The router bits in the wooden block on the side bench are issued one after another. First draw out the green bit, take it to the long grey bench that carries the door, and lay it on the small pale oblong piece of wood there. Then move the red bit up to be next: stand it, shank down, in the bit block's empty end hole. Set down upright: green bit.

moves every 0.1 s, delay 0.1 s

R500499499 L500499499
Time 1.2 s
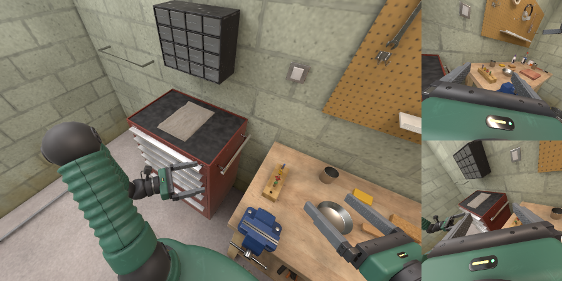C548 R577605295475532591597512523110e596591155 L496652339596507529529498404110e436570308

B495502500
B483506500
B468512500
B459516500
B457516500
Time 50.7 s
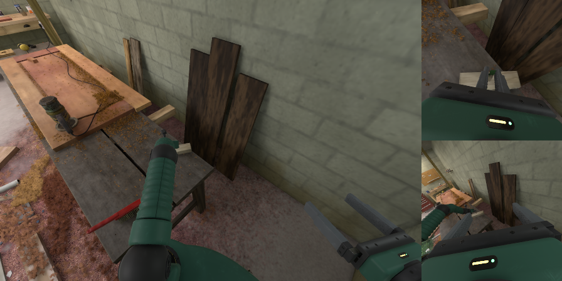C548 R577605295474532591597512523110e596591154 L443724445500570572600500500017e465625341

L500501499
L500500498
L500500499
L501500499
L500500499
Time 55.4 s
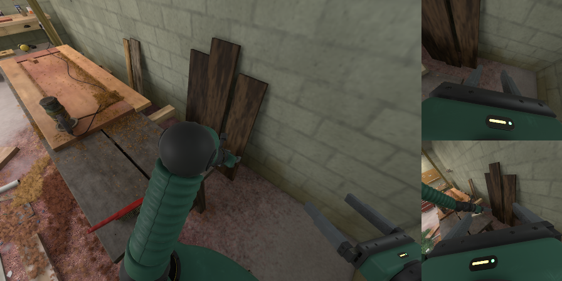C548 R576605295474532591597512523110e595591155 L536671378545571554576500435050e496559296

L531485478500508499500
L522489484500505499500
L513493490499504500500
L506495495
hold
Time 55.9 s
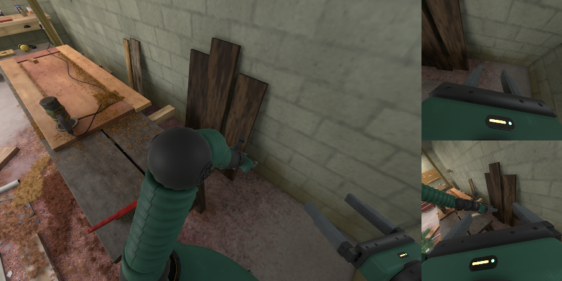C548 R576605295474532591597512523110e595591155 L550665368551571549569501427050e494556290

hold
hold
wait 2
L498500499
hold
hold
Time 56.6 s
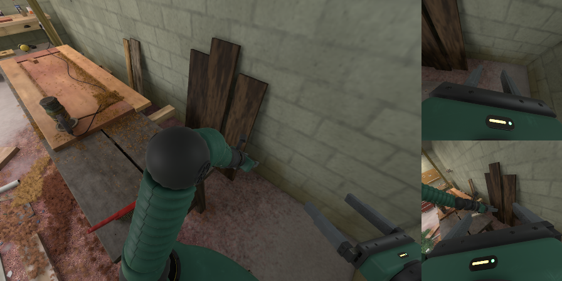C548 R576605295474532591597512523110e595591155 L552664367552571547567500426050e494556290

hold
hold
B497501500
B493501500
B490502500
B487502500
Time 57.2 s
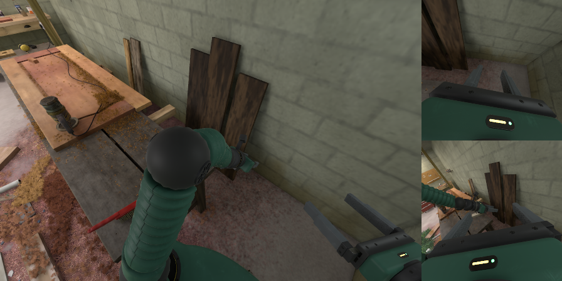C548 R576605295474532591597512523110e595591155 L551665367552571547567500426050e494556289

B483503500
B479504500
B476505500
B473505500
B469506500
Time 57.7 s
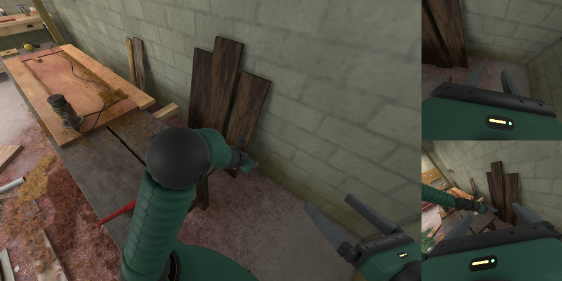C548 R576605295474532591597512523110e596591156 L551665367552571547567500426050e494556290

B466506500
B463507500
B460507501
B457508501
B454508500
